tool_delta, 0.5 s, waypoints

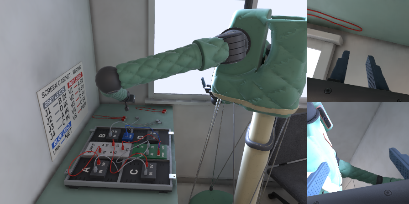R 399 486 1449, -40 -86 -31, -78 14 60, 110. L -163 667 1485, 17 57 80, -98 5 18, 31. Base. Camera 1664, 0 41 91, 100 -1 0

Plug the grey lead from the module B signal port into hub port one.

R500500500499501500500 L531467506461474464500 B500500500
